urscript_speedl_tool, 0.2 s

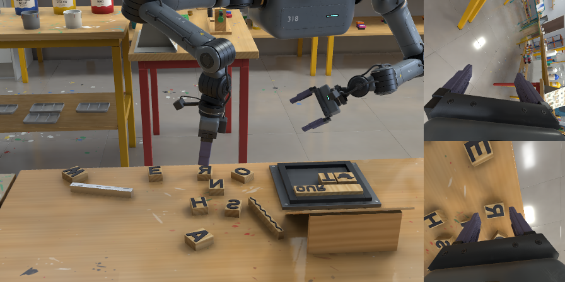R -25 693 1448, -14 99 1, 5 0 100, 63. L 285 718 1811, -87 49 8, -33 -70 63, 94. Base. Camera 760, 0 41 91, 100 1 0

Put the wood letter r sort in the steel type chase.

speedl(in_tool([-0.005, 0.002, 0.032, 0.00, 0.00, 0.00]), a=5) # right
rq_move(83) # right
speedl(in_tool([0.000, 0.000, 0.000, 0.00, 0.00, 0.00]), a=5) # left
rq_move(0) # left
set_base([0.000, 0.000, 0.00])
